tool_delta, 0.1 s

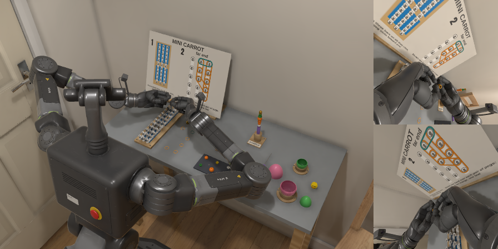R -119 985 1200, -89 2 45, 43 34 84, 0, tips 18 40 106, 19 51 108, 6 44 70, -10 41 62, -21 40 56. L -126 985 1202, 91 0 -40, -38 -34 -86, 0, tips 18 -37 106, 19 -57 108, 6 -44 74, -10 -40 66, -21 -39 59. Base. Camera 1132, -4 69 73, 100 5 0

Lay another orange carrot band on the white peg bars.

R500500500t500502499i501497498m500500500r500500500l500500500 L501500501498500500500t500501500i500500500m500500500r500500500l500500500
